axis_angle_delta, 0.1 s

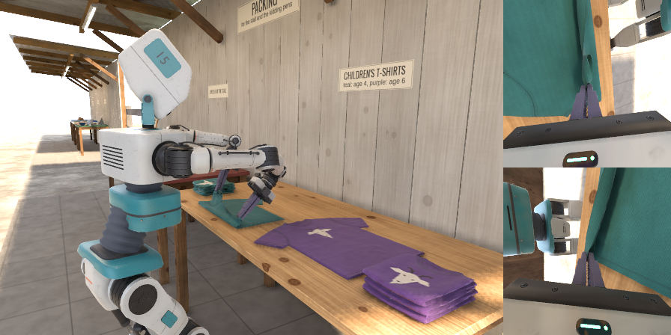R 406 -124 50, -70 17 -70, 67 -17 -72, 4. L 523 176 92, -36 9 -93, -90 23 37, 4. Base. Camera -526 -1162 506, 68 71 -18, 72 -69 0

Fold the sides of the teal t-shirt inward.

right position: 0.3 0.0 -0.4; rotation: 0.08 1.00 0.00 1.6; gripper: 0.2
left position: 1.5 -0.4 -1.3; rotation: 0.44 -0.87 -0.22 0.3; gripper: 0.1
